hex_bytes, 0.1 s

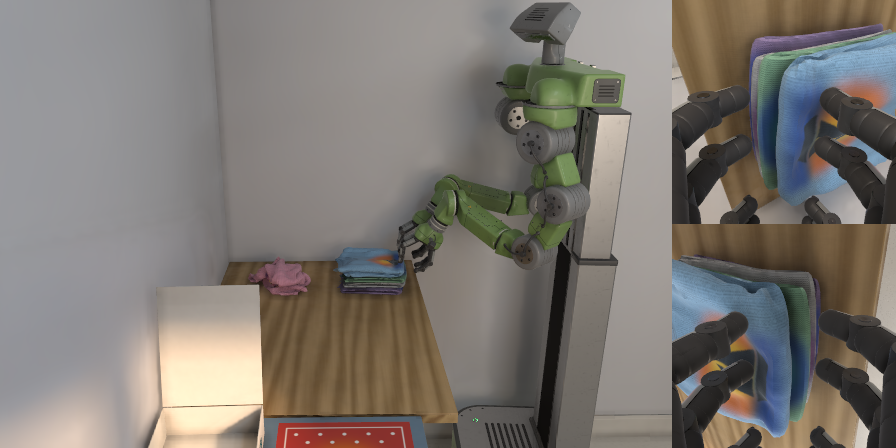R 240 802 2014, -53 85 -4, 85 53 -5, 44, tips 19 -30 147, 18 30 147, -18 30 147, -18 -30 147. L 233 801 1897, -51 85 15, -85 -52 5, 44, tips 19 30 147, 18 -30 147, -18 -30 147, -18 30 147. Base. Camera 910, 0 33 94, 100 1 0

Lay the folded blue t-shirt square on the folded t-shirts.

7FD7F27D07BC7F280FA8180080080080080080080080080080080080080181D7C183B81B80AA72800800800800800800800800800800800800800800800
